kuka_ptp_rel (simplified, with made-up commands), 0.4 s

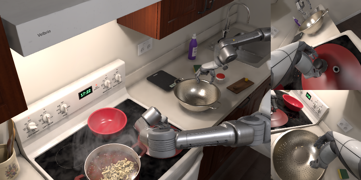R joints 87 76 -82 117 -105 51 -136, 563 -182 179, 0 1 -100, 91 42 0, 55, tips 13 15 134, 25 86 136, 7 87 135, -11 43 72. L joints 75 79 -98 104 -52 32 121, 542 249 65, 0 0 -100, -34 94 0, 49, tips 13 -18 134, 25 -84 135, 6 -84 135, -11 -44 71. Torso joints 791. Base. Camera -188 1194 1248, 56 -57 -60, -72 -69 -1

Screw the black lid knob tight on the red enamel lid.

R: PTP_REL {A1 -0.02, A2 -0.02, A3 -0.01, A4 -0.05, A5 0.02, A6 -0.02, A7 -0.04}
L: PTP_REL {A1 0.16, A2 -0.03, A3 -0.09, A4 -0.01, A5 0.03, A6 0.11, A7 0.31}
L: GRIP(36.0)
L: SET_thumb({thumb_x 1.5, thumb_y -6.1, thumb_z 0.0})
L: SET_index({index_x 0.0, index_y 6.9, index_z 0.0})
L: SET_middle({middle_x 0.0, middle_y 7.5, middle_z 0.0})
